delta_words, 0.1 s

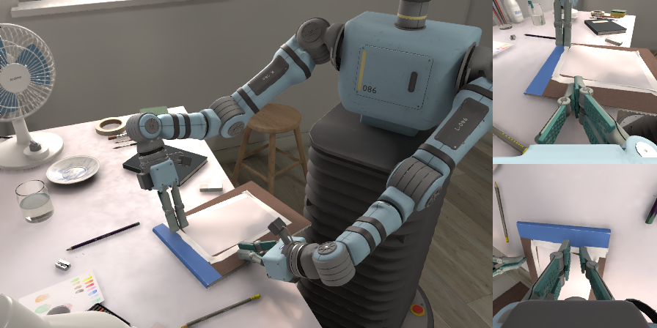R -171 671 778, 26 90 -34, -57 43 70, 15. L -7 673 677, -68 46 58, 65 0 76, 0. Camera 1459, 0 55 84, 100 1 0

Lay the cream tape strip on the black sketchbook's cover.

R left 10 up 1 away 8 tipnear 2 tipright 2 close 1 L left 1 down 9 tipright 1
